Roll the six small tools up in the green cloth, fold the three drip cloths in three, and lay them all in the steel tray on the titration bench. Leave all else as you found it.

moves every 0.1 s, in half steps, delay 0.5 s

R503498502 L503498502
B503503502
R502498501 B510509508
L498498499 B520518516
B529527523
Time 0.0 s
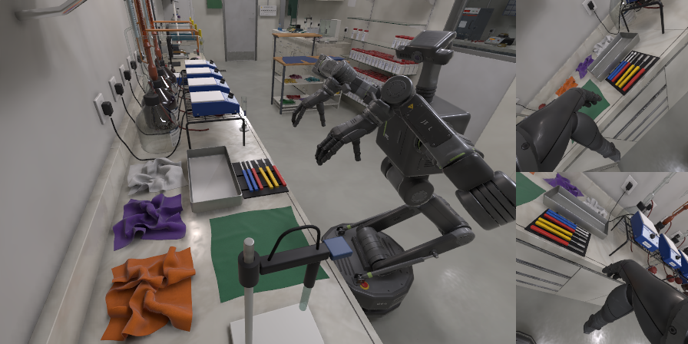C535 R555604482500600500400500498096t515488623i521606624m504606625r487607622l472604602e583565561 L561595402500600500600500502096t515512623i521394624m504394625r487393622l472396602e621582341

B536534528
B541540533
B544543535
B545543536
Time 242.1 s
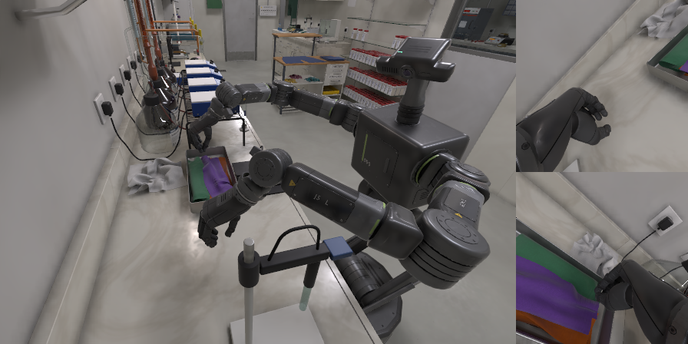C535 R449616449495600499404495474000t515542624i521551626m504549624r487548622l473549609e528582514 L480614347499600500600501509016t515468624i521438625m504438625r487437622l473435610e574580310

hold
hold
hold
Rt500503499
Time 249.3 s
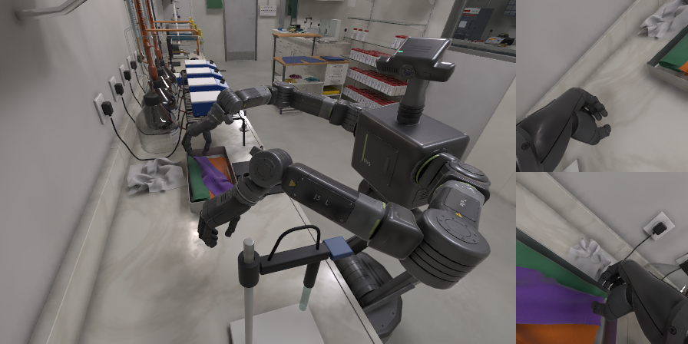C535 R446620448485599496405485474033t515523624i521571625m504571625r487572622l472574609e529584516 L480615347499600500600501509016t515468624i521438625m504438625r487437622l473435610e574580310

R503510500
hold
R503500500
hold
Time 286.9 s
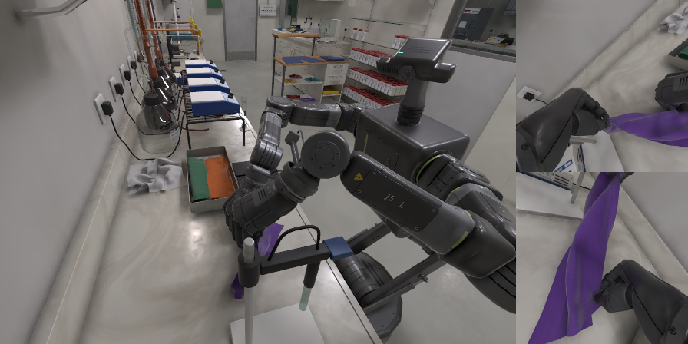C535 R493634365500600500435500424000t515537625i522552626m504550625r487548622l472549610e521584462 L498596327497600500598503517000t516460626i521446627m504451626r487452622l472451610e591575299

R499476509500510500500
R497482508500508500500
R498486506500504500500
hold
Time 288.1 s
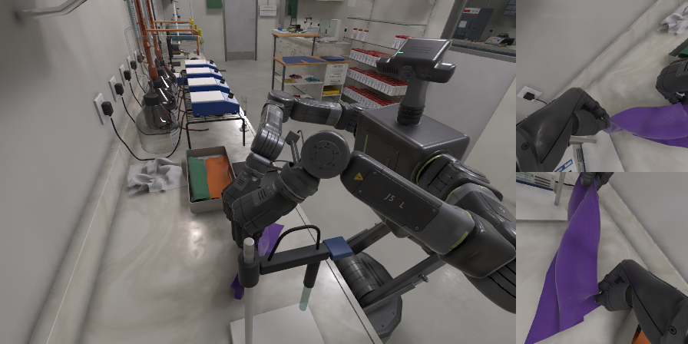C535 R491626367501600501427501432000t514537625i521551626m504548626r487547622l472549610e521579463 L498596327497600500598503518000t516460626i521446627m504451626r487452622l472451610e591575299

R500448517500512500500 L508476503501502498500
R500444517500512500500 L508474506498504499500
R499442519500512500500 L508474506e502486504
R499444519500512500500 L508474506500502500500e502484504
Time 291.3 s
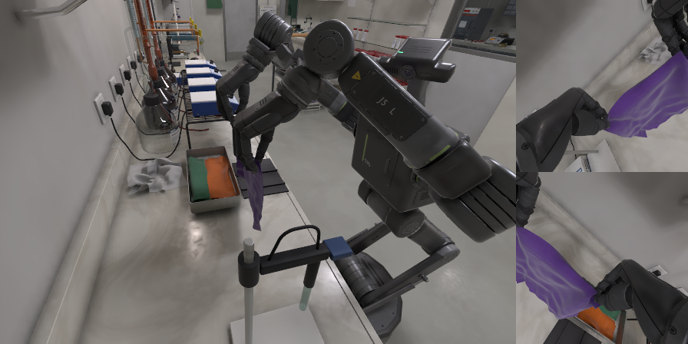C535 R485565400499600500406499465000t514537625i521551626m504548626r487547622l472549610e532549476 L498564350498600500600502507000t516460626i521446627m504451626r487452622l472451610e581557314

R486496564500502500500 L485496563
R485494563500502500500 L486496564500502503500
R485496563500502500500m500496498 L486496564
R487496562500502500500 L487496562
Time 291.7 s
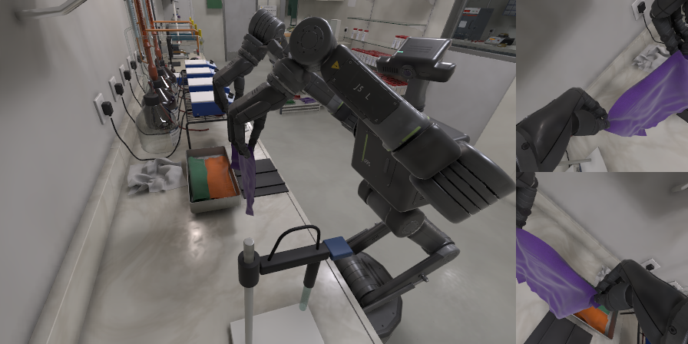C535 R481564413499600500406499467000t514537625i521551626m504548626r487547622l472549610e532551486 L495564363498600500600502505000t516460626i521446627m504451626r487452622l472451610e576555321

R487496562500502500500 L487496560e482488549
R487496560e510506534 L488496558499502502500
R488496555502502501500 L488496555
R490496552 L487498552
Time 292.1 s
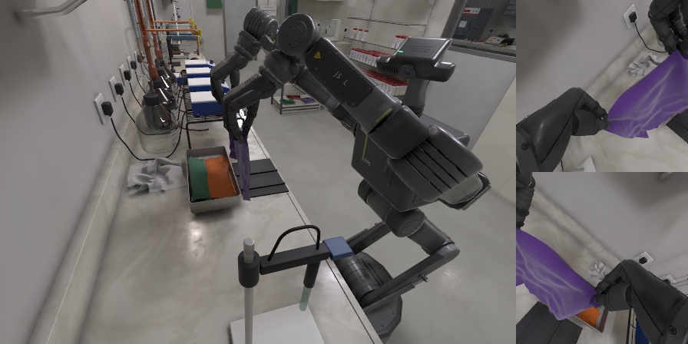C535 R478564427499600499405499468000t514537625i521551626m504548626r487547622l472549610e532553496 L491564377497600500600503504000t516460626i521446627m504451626r487452622l472451610e570553330

R491496547500502500500 L491498547502502501500
R490496545 L491498543
R492496539 L492498539500500503500
R493498534 L493498534
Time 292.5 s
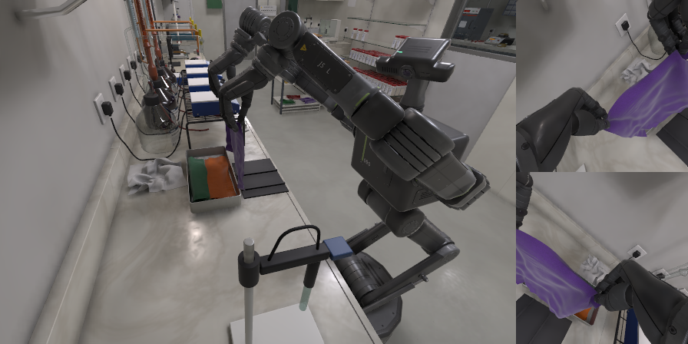C535 R474564440499600499405499469000t514537625i521551626m504548626r487547622l472549610e534555505 L488563390496600500600504503000t516460626i521446627m504451626r487452622l472451610e566550340

R495498531 L496496529
R495496524 L497496525
R499496512 L499498512
L502498501
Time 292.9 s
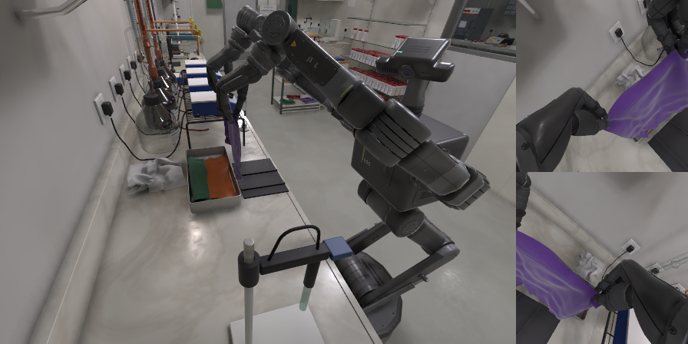C535 R471563451499600499405498470000t514537625i521551626m504548626r487547622l472549610e536557511 L484563401496600500600504502000t516460626i521446627m504451626r487452622l472451610e563550350

R504498498
hold
hold
hold
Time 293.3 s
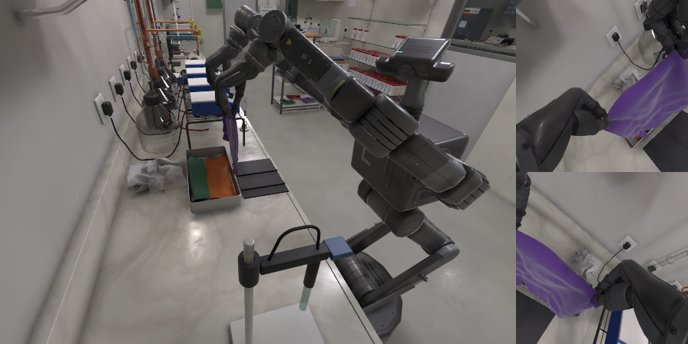C535 R469563457499600499405499470000t514537625i521551626m504548626r487547622l472549610e537558514 L483563407495600500600505503000t516460626i521446627m504451626r487452622l472451610e561550357

R502496497 L504498498
R503496495 L505498493
L505498493
hold
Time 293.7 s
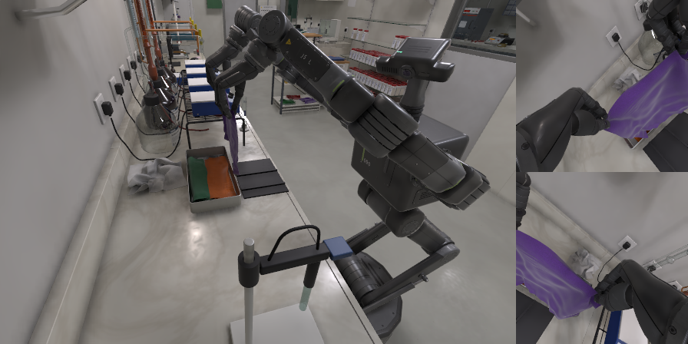C535 R469563458499600500404499470000t514537625i521551626m504548626r487547622l472549610e537558514 L483563408495600500600505503000t516460626i521446627m504451626r487452622l472451610e561550358

hold
hold
hold
hold
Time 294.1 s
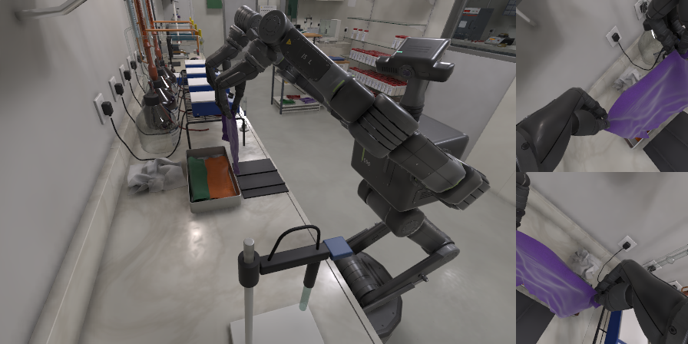C535 R469563458499600500404499470000t514537625i521551626m504548626r487547622l472549610e537558514 L483563407495600500600505503000t516460626i521446627m504451626r487452622l472451610e561550357

hold
hold
hold
hold
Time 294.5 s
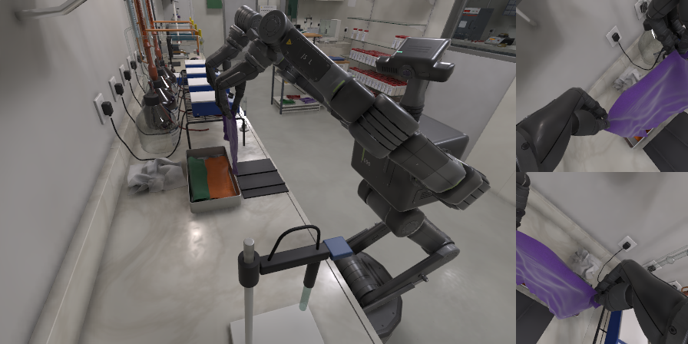C535 R469563457499600500404499470000t514537625i521551626m504548626r487547622l472549610e537558514 L483563407495600500600505503000t516460626i521446627m504451626r487452622l472451610e561550357

hold
hold
hold
hold
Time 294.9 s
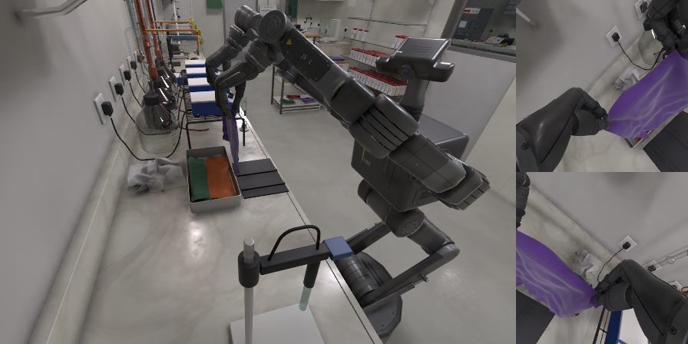C535 R469563457499600500404499470000t514537625i521551626m504548626r487547622l472549610e537558514 L483563407495600500600505503000t516460626i521446627m504451626r487452622l472451610e561550357

hold
hold
hold
hold
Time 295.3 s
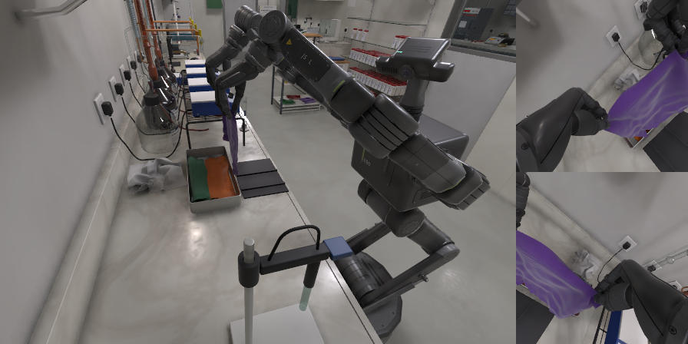C535 R469563457499600500404499470000t514537625i521551626m504548626r487547622l472549610e537558514 L483563407495600500600505503000t516460626i521446627m504451626r487452622l472451610e561550357

R501498498 L501498496
R498500499 L499500494
R497500498 L499502492
R496500499 L495502489499498502500
R493502500499500502500 L494502488
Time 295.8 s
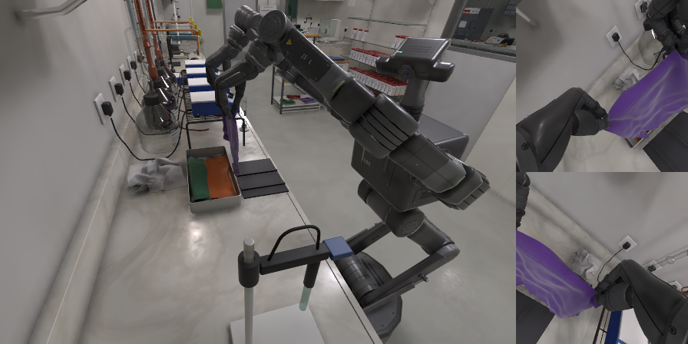C535 R469563457499600500404499470000t514537625i521551626m504548626r487547622l472549610e537558514 L483563407495600500600505503000t516460626i521446627m504451626r487452622l472451610e561550357

R493502500 L495502489500498503500
R494502501 L497502488500496503500
R494500501500502503500 L497502488
R496500502 L498502489
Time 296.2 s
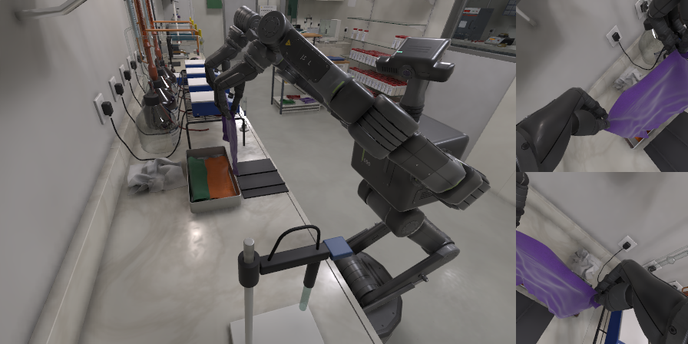C535 R469564457499600500404499470000t514537625i521551626m504548626r487547622l472549610e537558514 L482564407495600500600505503000t516460626i521446627m504451626r487452622l472451610e561550357

R499500502 L500500490500498500500e503496500
L501500491
hold
hold
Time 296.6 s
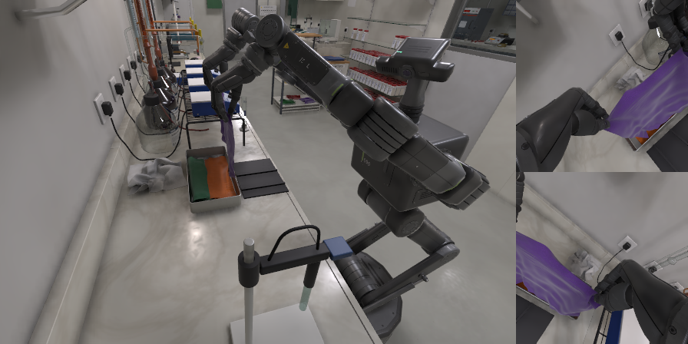C535 R467565457498600499405498470000t514537625i521551626m504548626r487547622l472549610e536559513 L480564405494600500600506505000t516460626i521446627m504451626r487452622l472451610e561551356

hold
hold
hold
hold
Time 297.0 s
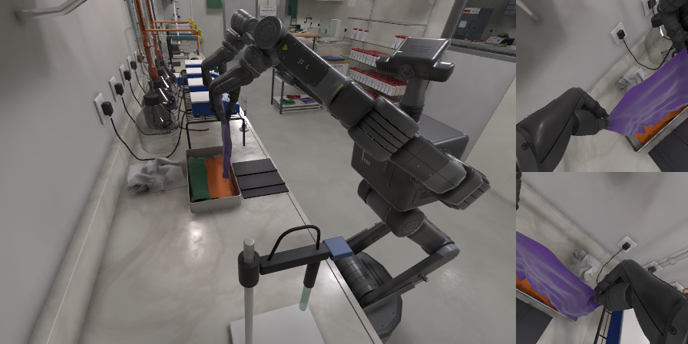C535 R466565457497600499404497471000t514538625i521551626m504548626r487547622l472549610e536559513 L479565404493600500600506506000t517459626i521446627m504451626r487452622l472451610e561550356

hold
hold
hold
hold
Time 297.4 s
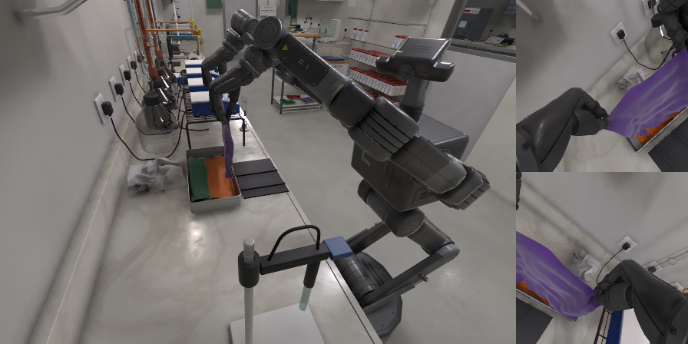C535 R466565457497600499404497471000t514538625i521551626m504548626r487547622l472549610e536559513 L479565404494600500600506506000t517459626i521446627m504451626r487452622l472451610e561551356

hold
hold
hold
hold
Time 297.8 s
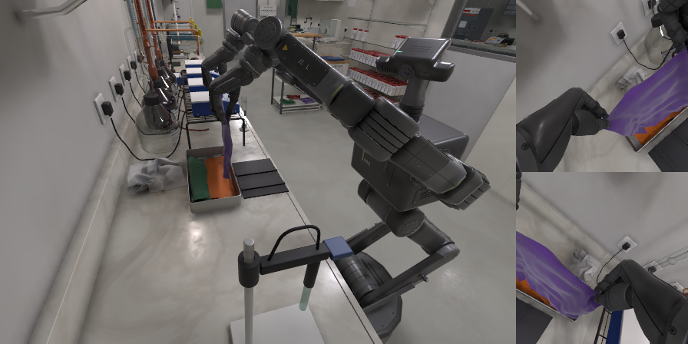C535 R466565457497600499404497471000t514538625i521551626m504548626r487547622l472549610e536559513 L479565404493600500600506506000t517459626i521446627m504451626r487452622l472451610e561551356

hold
hold
hold
hold
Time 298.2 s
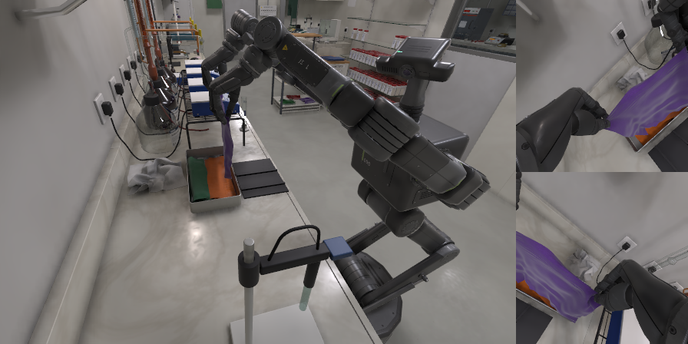C535 R466565457497600499404497471000t514538625i521551626m504548626r487547622l472549610e536559513 L479565404493600500600506506000t517459626i521446627m504451626r487452622l472451610e561551356

hold
hold
hold
hold
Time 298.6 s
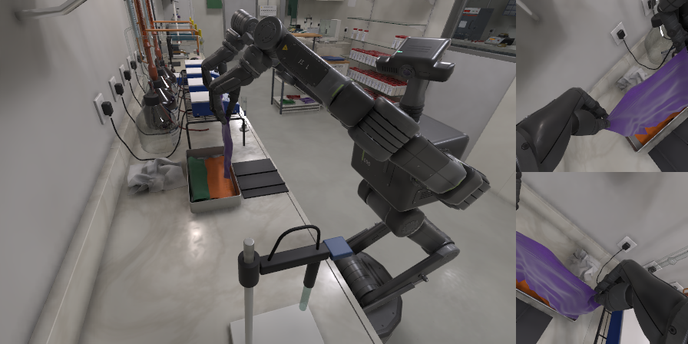C535 R466565457497600499404497471000t514538625i521551626m504548626r487547622l472549610e536559513 L479565404493600500600506506000t517459626i521446627m504451626r487452622l472451610e561551356

hold
R500498500
R498502499
R498506499 L501498496
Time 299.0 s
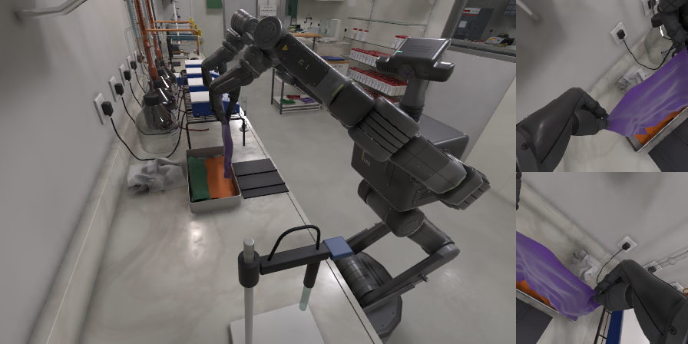C535 R466565457497600499404497471000t514538625i521551626m504548626r487547622l472549610e536559513 L479565404493600500600506506000t517459626i521446627m504451626r487452622l472451610e561551356

R497508498
R495510497 L502500497
R496510495 L502500497
R496510495 L502500497
R496510495 L502500497
